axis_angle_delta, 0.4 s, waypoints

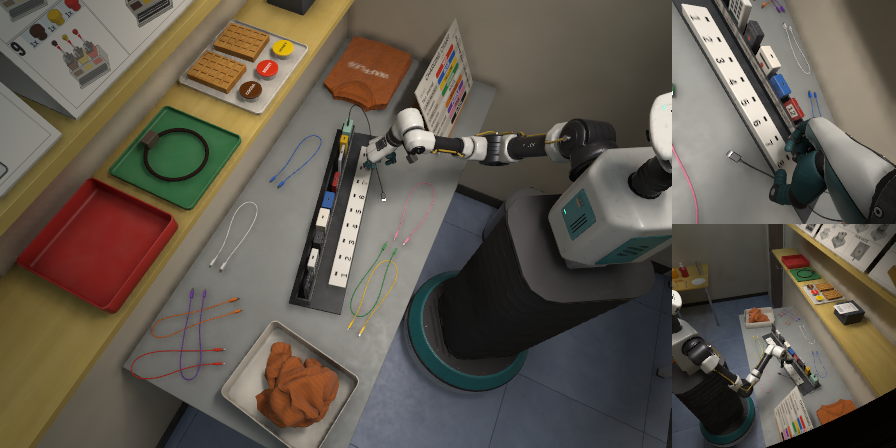R 454 -391 145, -19 -12 -97, 97 10 -20, 17, tips 17 24 106, 17 67 108, 6 43 74, -10 40 66, -22 39 60. Base. Camera 694 425 1352, -5 -45 -89, -100 8 2

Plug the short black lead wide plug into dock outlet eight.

position: -1.7 2.4 -9.2; rotation: 0.96 -0.27 0.02 28.7; gripper: 1.5; thumb: 0.0 0.2 0.0; index: 0.0 0.0 0.0; middle: 0.0 0.0 0.1; ring: 0.0 0.0 0.0; little: 0.0 0.0 0.0
base: 0.0 0.0 0.0
